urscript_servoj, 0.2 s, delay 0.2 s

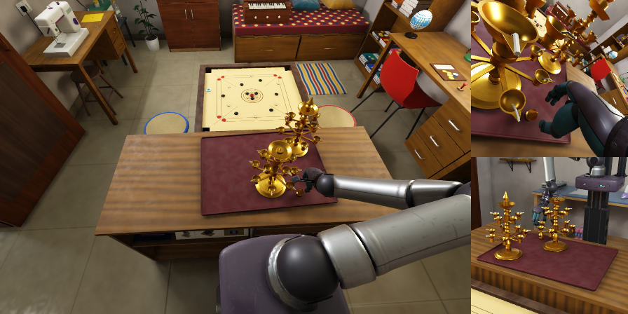R joints 81 74 44 120 22 -32 -80, 419 -212 890, -1 0 -100, 96 -26 -1, 41, tips 15 19 124, 23 75 125, 6 75 125, -10 40 66, -22 39 59. Torso joints 842. Base. Head -6 54. Camera 14 144 1717, 58 -6 -81, -10 -100 0
servoj([1.4138, 1.2847, 0.7761, 2.0857, 0.3922, -0.5604, -1.4048])
rq_move(147)
set_thumb([0.015, 0.019, 0.124])
set_index([0.023, 0.075, 0.125])
set_middle([0.006, 0.075, 0.125])
set_ring([-0.010, 0.040, 0.066])
set_little([-0.022, 0.039, 0.059])
set_torso([0.842])
set_base([0.000, 0.000, 0.0000])
set_head([-0.0990, 0.9507])

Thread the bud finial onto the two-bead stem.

servoj([1.4238, 1.3496, 0.7307, 2.0228, 0.2705, -0.4600, -1.4505])
rq_move(146)
set_ring([-0.010, 0.040, 0.065])
set_base([0.000, 0.000, 0.0001])
set_head([-0.0987, 0.9497])
